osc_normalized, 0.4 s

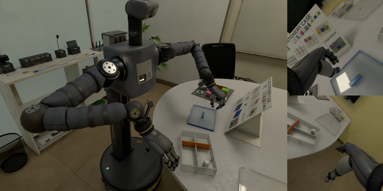R 440 -281 175, 0 0 -100, 97 26 0, 96, tips 15 -12 123, 21 106 124, 4 106 125, -13 107 122, -28 104 102. L 454 319 105, 6 0 -100, -100 -2 -6, 14, tips 15 -32 125, 23 -61 125, 6 -61 125, -10 -41 66, -21 -40 59. Base. Camera 653 -647 705, -55 66 -52, 76 65 2

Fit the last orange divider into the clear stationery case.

[0.000, 0.000, 0.000, 0.000, 0.000, 0.000, -1.00, 0.000, 0.000, 0.000, 0.000, 0.000, 0.000, 0.000, 0.000, 0.000, 0.000, 0.000, 0.000, 0.000, 0.000, 0.000, -0.107, 0.497, 0.000, 0.006, -0.007, 0.444, 0.71, 0.000, 0.000, 0.000, 0.000, 0.000, 0.000, 0.000, 0.000, 0.000, 0.000, 0.000, 0.000, 0.000, 0.000, 0.000, 0.000, 0.000, 0.000]
